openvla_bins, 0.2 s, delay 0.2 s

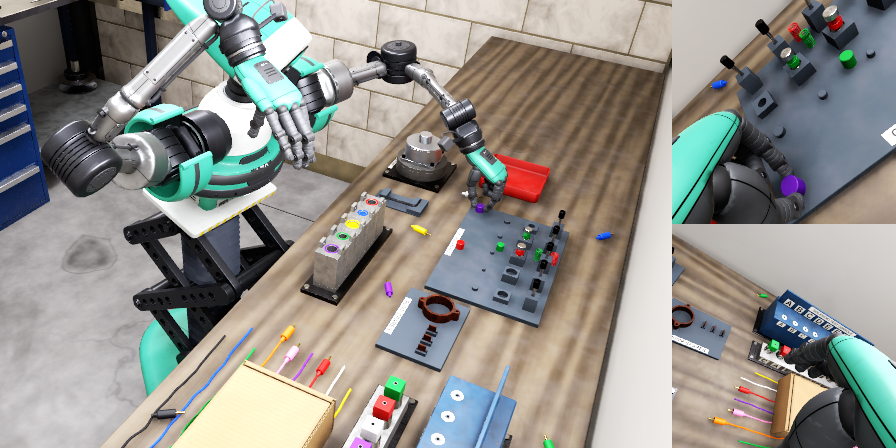R -88 -126 1052, -7 82 57, 78 40 -48, 96, tips 15 -12 123, 21 106 124, 4 106 125, -13 107 122, -28 104 102. L 341 -45 1563, -7 81 58, -85 -35 39, 6, tips 15 -30 124, 16 -59 125, 6 -43 71, -10 -40 64, -21 -40 57. Base. Camera 1744, 7 -82 -57

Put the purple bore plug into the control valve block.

128 128 128 128 128 128 255 128 128 128 128 128 128 128 128 128 128 128 128 128 128 128 112 123 108 127 140 137 0 128 128 128 127 129 128 128 128 127 128 128 127 128 128 127 128 128 128
